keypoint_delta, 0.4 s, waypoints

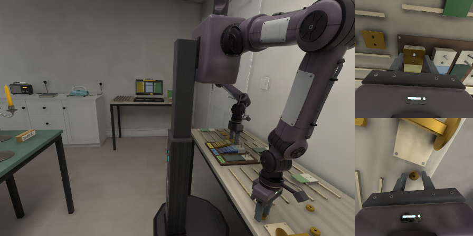R 313 461 437, 0 100 0, -83 0 -56, 42. L 395 429 989, 0 100 0, 16 0 -99, 55. Base. Camera 478, 1 28 96, 100 -4 0

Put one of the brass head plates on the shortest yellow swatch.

R500500500476500484524500516 L500500500501501486497501513
